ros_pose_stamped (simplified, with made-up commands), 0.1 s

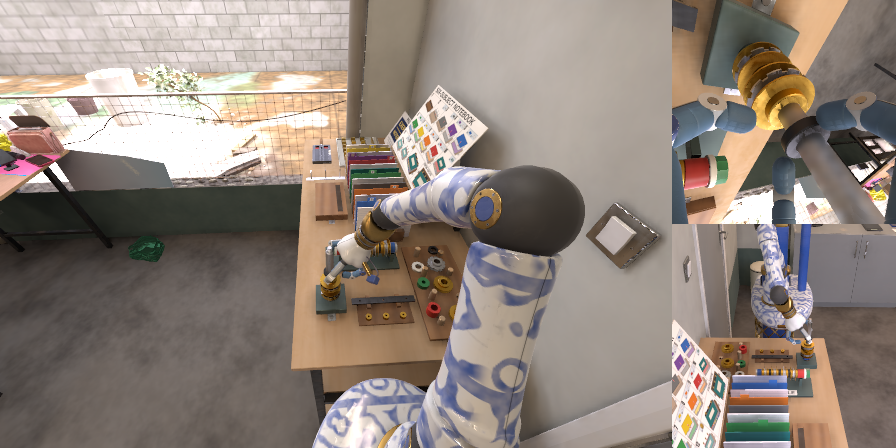R 480 128 132, 4 49 -87, 7 87 49, 46, tips 0 -30 133, 29 16 133, -26 15 132. Base. Camera 22 147 735, 74 -4 -68, -5 -100 0
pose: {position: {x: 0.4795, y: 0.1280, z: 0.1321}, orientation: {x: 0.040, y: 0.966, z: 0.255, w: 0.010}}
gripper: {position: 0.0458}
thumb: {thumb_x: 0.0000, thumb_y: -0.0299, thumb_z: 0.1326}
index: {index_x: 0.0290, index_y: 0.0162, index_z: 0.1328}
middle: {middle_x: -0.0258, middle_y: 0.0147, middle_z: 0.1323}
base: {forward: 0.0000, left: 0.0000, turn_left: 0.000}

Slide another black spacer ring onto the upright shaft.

pose: {position: {x: 0.4824, y: 0.1270, z: 0.1110}, orientation: {x: 0.040, y: 0.964, z: 0.261, w: 0.010}}
gripper: {position: 0.0308}
thumb: {thumb_x: 0.0000, thumb_y: -0.0298, thumb_z: 0.1327}
index: {index_x: 0.0181, index_y: 0.0130, index_z: 0.1298}
middle: {middle_x: -0.0252, middle_y: 0.0148, middle_z: 0.1323}
base: {forward: 0.0001, left: 0.0000, turn_left: 0.000}
